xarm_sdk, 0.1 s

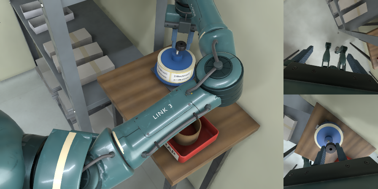R 524 -389 143, 0 0 -100, -2 -100 0, 33. L 388 153 268, 0 0 -100, 0 -100 0, 110. Base. Camera -138 -362 712, 62 9 -78, 15 -99 1
right.set_servo_cartesian([524.2, -389.0, 143.3, -179.9, 0.0, -1.2])
right.set_gripper_position(251)
left.set_servo_cartesian([388.2, 152.5, 268.4, 180.0, -0.1, 0.1])
left.set_gripper_position(850)
base.move(0.0, 0.0, 0.0)

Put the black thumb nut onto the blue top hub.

right.set_servo_cartesian([531.5, -382.2, 143.3, -179.8, -0.3, -0.5])
right.set_gripper_position(2)
left.set_servo_cartesian([388.0, 152.3, 268.4, 180.0, -0.1, 0.1])
base.move(-0.1, 0.2, 0.0)
